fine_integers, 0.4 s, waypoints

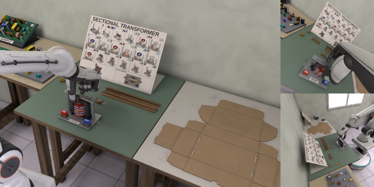R 488 -56 105, 3 4 -100, 99 -13 2, 6, tips 25 47 155, 26 84 156, 9 64 89, -15 61 79, -31 60 72. Base. Camera -438 -604 899, 77 24 -58, 33 -94 5
48840,-5635,10515,-23547,-20659,-713,583,2500,4681,15451,2583,8417,15612,924,6372,8935,-1473,6083,7918,-3148,5984,7218,0,0,0

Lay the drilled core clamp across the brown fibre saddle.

48862,-5608,9828,-23554,-20658,-719,0,2650,5691,15039,2743,7455,15151,926,6374,8926,-1427,6059,7917,-3087,5975,7226,3,-5,0
